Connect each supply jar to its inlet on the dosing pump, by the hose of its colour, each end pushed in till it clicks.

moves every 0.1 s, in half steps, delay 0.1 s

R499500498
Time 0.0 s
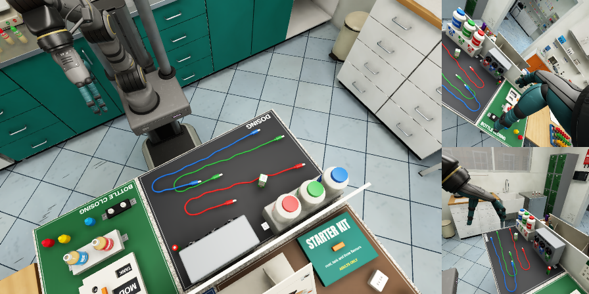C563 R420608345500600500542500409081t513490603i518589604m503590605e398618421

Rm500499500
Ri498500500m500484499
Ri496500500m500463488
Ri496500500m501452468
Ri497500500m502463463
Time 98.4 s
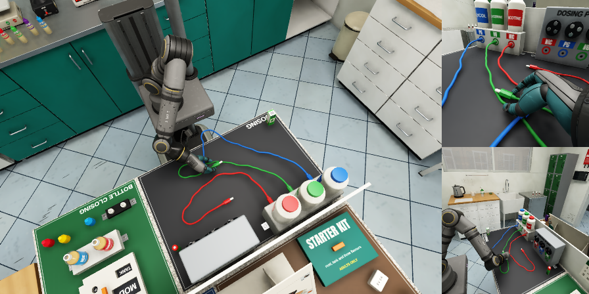C563 R479719344558576529546498411014t513521605i513558605m506536562e459631403

Ri500498500
R500494500
R500486500i499498500
R503486497501500497500e487490505
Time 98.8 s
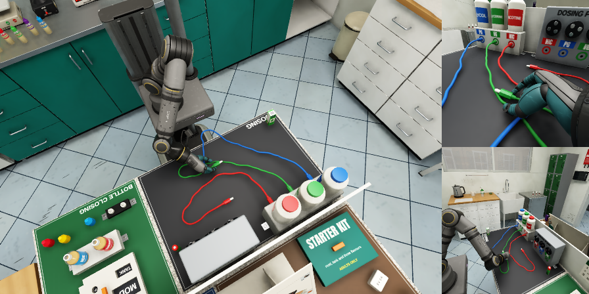C563 R479719344558576529546498411015t513520604i513558606m506536562e458630404

R507490495502500495500t499500501
R513496489t500501501
R515498483i500501500
R516498481
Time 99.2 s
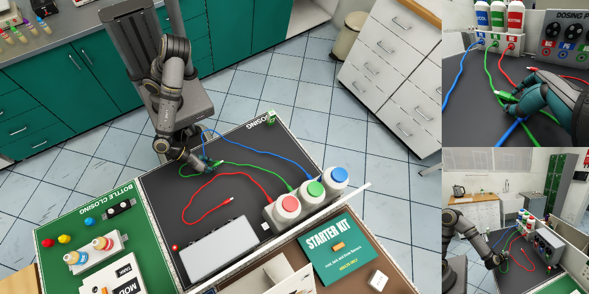C563 R480717343560575530546498411014t512520605i512557606m506536562e458630403

R512500480
R509502484
R505508490
R502510493
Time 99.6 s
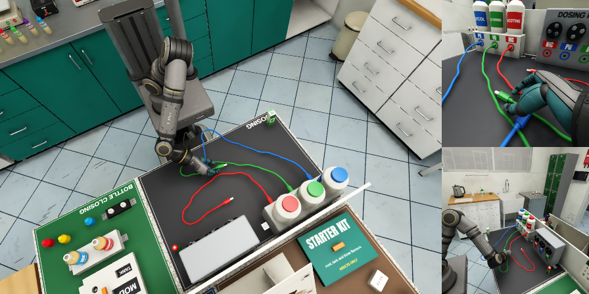C563 R482717340560575530547498412014t512521605i513558606m506536562e459632402

R500512496
R499508498
hold
hold
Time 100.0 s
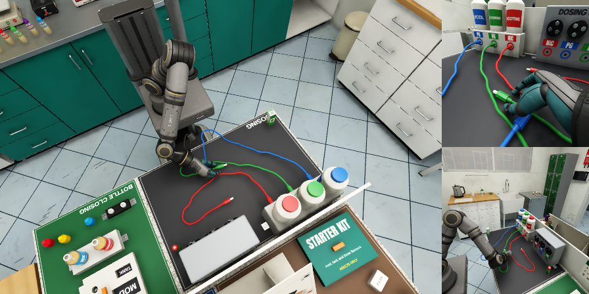C563 R482719340560575529546498411014t513521605i513558606m506536562e460633401

Rt500499500
R500502500
R502502499501504502500
R507498502500514504500
R512498504497522508500
R516498507495528510500t499499500
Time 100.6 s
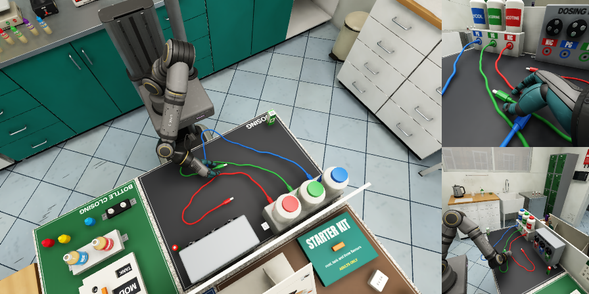C563 R483719340560575527543499410014t513521605i513558606m506536562e460631404

R513498506495528510500
R508500505498520505500
hold
hold
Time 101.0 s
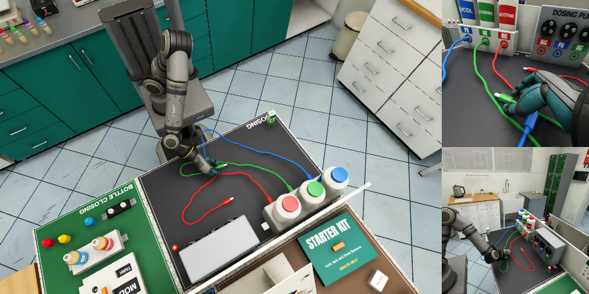C563 R485719341559579518531498405014t513520605i513558606m506536562e458628410

hold
Rt500501500
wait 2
Rt499505500i500494500
R498500501
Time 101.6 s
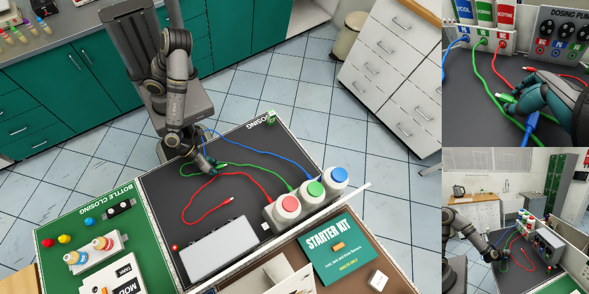C563 R485719341559579517530498405013t513521605i513557606m506536562e458628410

Rt500505500i501494500
R498500501t500505500i501493500
R498500501t500505500i501494500
R499500503t500504499i501495499
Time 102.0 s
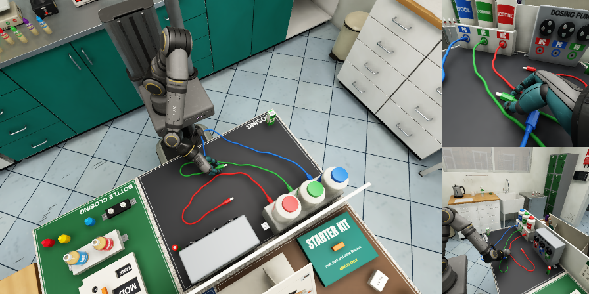C563 R485719341560579517530498405006t513525605i513551606m506536562e458628410

R499500503t500512496i502488495m500500498
R498498501t501519492i503481491m500500497
R499492498t501512496i502488495
R502486493t501512496m500500497
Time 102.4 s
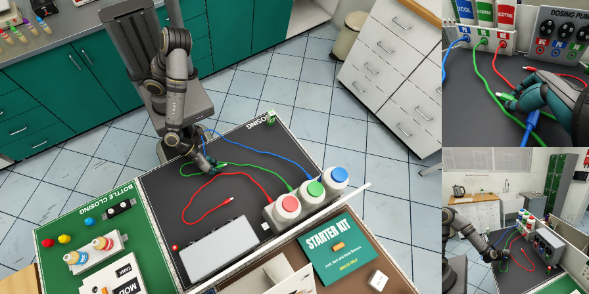C563 R485719341559579517530498405004t513527604i513549605m506537560e457628411

R508480482m500500497
R513478473
R519478465
R520480462m500500497
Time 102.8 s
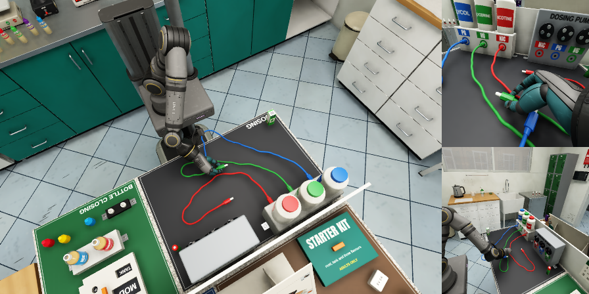C563 R486716338559579517530498405004t513527604i514550605m506537557e457628411

R514486471
R508492482
Rm500500498
hold
